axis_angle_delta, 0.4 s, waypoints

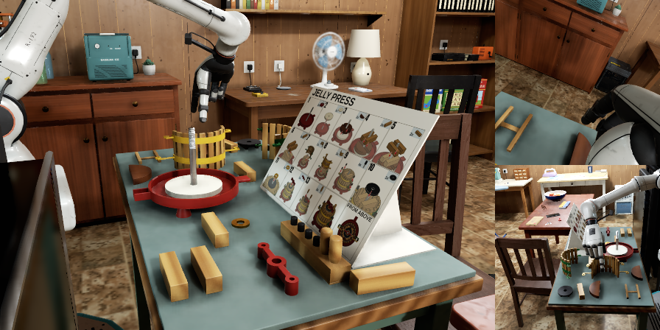R 587 158 172, -24 3 -97, 19 98 -1, 100, tips 21 -16 175, 21 148 176, 9 62 106, -14 57 94, -30 55 85. Base. Camera 142 -1034 414, 44 84 -31, 89 -46 0

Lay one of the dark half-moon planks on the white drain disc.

position: 3.7 7.1 -12.1; rotation: 0.15 -0.76 0.63 2.8; gripper: 10.0; thumb: 0.0 0.0 0.0; index: 0.0 0.1 0.0; middle: 0.0 0.0 0.0; ring: 0.0 0.0 0.0; little: 0.0 0.0 0.0
